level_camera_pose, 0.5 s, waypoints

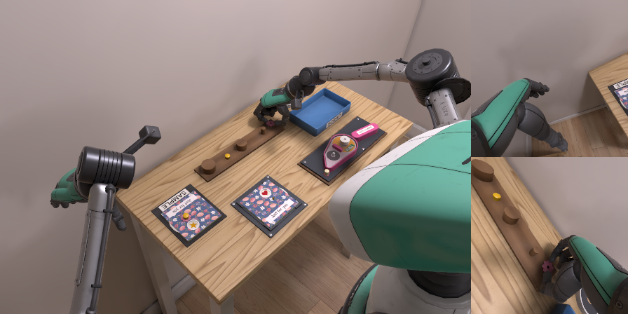R 102 869 954, 0 100 1, -94 -1 35, 11, tips 18 28 107, 18 64 108, 6 44 69, -10 40 61, -21 40 55. L -256 618 450, 0 100 0, 81 0 -58, 96, tips 15 12 123, 21 -106 124, 4 -106 125, -13 -107 122, -28 -104 102. Base. Camera 1682, -1 73 68, 100 1 0
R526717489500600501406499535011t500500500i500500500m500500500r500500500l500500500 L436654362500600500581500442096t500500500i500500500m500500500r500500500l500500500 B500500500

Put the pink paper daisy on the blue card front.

R526715488500600501406500535000t500503498i501495498m500500496r500501497l500501498
